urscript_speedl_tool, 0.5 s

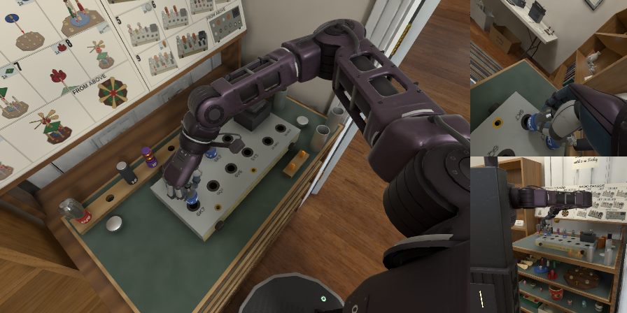R -106 486 239, 0 100 0, -66 -1 -75, 19, tips 13 22 104, 19 54 106, 5 55 105, -8 36 47, -18 35 43. Base. Camera 614, -1 83 56, 100 1 0

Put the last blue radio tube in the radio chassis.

speedl(in_tool([0.005, 0.008, 0.005, 0.01, 0.00, -0.03]), a=5)
rq_move(241)
set_thumb([0.000, 0.000, 0.000])
set_index([0.000, 0.000, 0.000])
set_middle([0.000, 0.000, 0.000])
set_ring([0.000, 0.000, 0.000])
set_little([0.000, 0.000, 0.000])
set_base([0.000, 0.000, 0.000])
